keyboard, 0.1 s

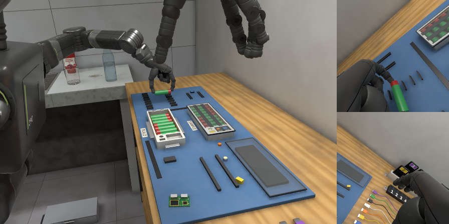R 44 68 343, 0 100 0, 98 0 21, 96, tips 15 -12 123, 21 106 124, 4 106 125, -13 107 122, -28 104 102. L -39 342 983, 0 100 1, -98 0 -21, 41, tips 15 -8 124, 15 -83 125, 6 -45 63, -10 -42 56, -22 -42 51. Base. Camera 407, -2 41 91, 100 5 0

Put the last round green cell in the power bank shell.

L> a2 s21 x15
